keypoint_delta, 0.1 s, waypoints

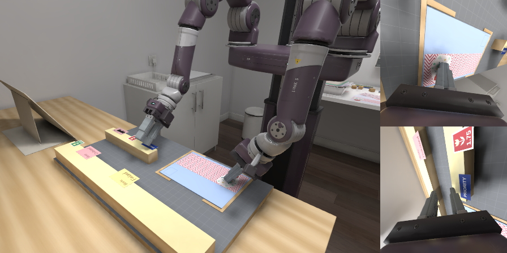R -144 338 636, -48 67 -57, 44 74 50, 32. L 122 399 526, -44 84 31, -64 -54 54, 0. Base. Camera 438, 1 42 91, 100 -2 0

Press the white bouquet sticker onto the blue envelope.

R425501512498499503496499504 L514495517499500500499500500 B500500500
